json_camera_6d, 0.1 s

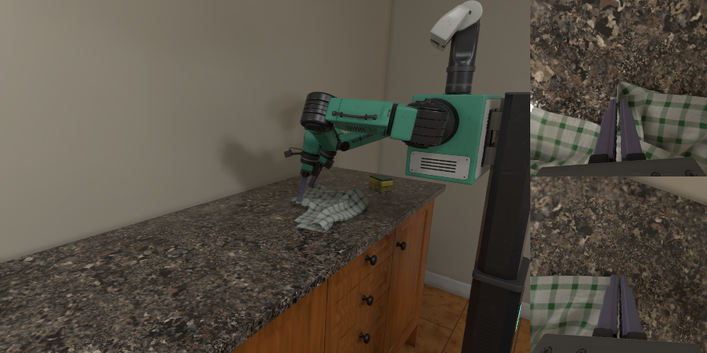R 201 30 1444, -37 84 40, 46 -21 86, 2. L 129 80 1237, -20 94 27, 19 -23 96, 4. Camera 405, 0 -97 -24
{"right": {"position": [0.201, 0.030, 1.444], "rotation": [-0.806, -0.507, 0.304, 0.458, -0.210, 0.864], "gripper": 0.002}, "left": {"position": [0.129, 0.080, 1.237], "rotation": [-0.961, -0.244, 0.128, 0.186, -0.231, 0.955], "gripper": 0.004}}

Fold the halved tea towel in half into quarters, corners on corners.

{"right": {"position": [0.202, 0.011, 1.439], "rotation": [-0.807, -0.505, 0.305, 0.458, -0.210, 0.864], "gripper": 0.002}, "left": {"position": [0.129, 0.062, 1.232], "rotation": [-0.962, -0.242, 0.124, 0.181, -0.233, 0.955], "gripper": 0.005}}
